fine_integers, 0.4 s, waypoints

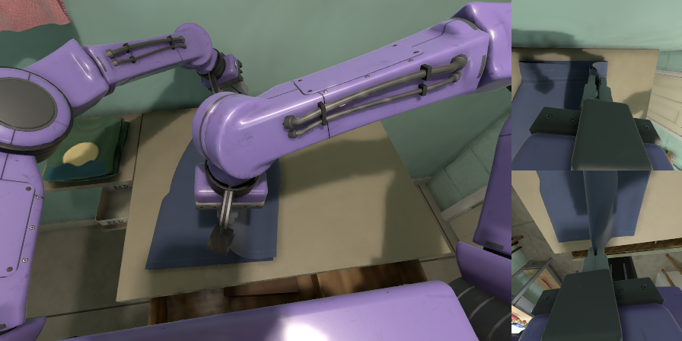R 287 18 998, 0 16 -99, -5 -99 -16, 4. L 678 -48 930, 27 -51 -82, -21 -86 46, 8. Base. Head -8 58. Camera 119 -10 1400, 53 -7 -85, -14 -99 0
28736,1808,99818,-29829,757,31,386,67808,-4763,92997,25809,-1889,4367,823,0,0,0,-1381,10113

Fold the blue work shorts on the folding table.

28913,5893,95993,-30322,758,28,0,67902,-2346,90805,24994,-2030,4159,404,0,0,-1,-1380,10111
